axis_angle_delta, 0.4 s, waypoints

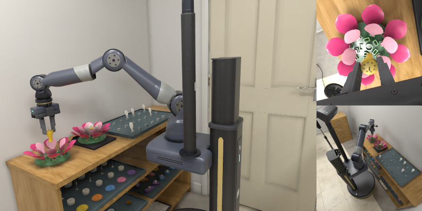R 545 387 146, 0 0 -100, -7 -100 0, 31. Base. Camera -411 939 468, 52 -82 -22, -85 -53 -4

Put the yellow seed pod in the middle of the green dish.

position: 0.3 -0.1 -5.4; gripper: 2.7
base: 0.0 0.0 0.0
